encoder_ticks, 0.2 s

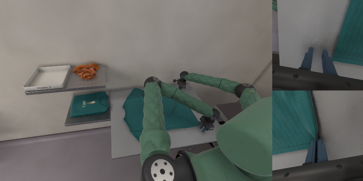R joints 83 34 -101 68 -90 74 -57, 962 -271 19, 0 0 -100, 100 4 0, 3. L joints 90 -5 -112 107 83 -69 26, 468 -287 22, 0 0 -100, 100 4 0, 23. Torso joints 704. Base. Camera -29 343 966, 73 -9 -67, -11 -99 2
2997,2432,900,2827,1020,2893,1400,3,3075,1986,772,3262,2991,1264,2341,23,704,0,0,2048

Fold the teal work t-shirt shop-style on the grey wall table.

3002,2433,897,2828,1023,2895,1401,2,3091,1986,782,3277,3005,1259,2351,26,699,0,0,2048
